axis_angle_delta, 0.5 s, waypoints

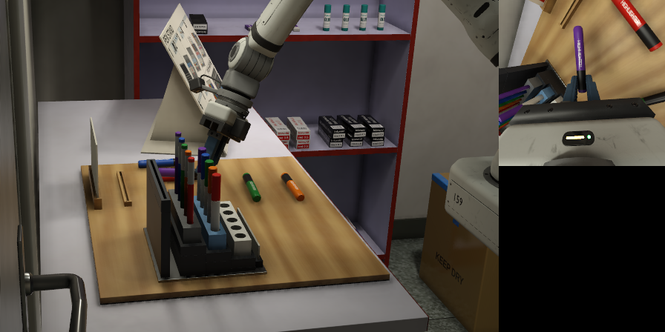R 558 -292 79, 43 25 -87, -53 -72 -46, 15. Base. Camera 865 1089 630, -26 -90 -36, -97 26 4

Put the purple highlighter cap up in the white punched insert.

position: -0.4 4.1 4.0; rotation: 0.71 -0.04 -0.70 34.2; gripper: 0.0
base: 0.0 0.0 0.0
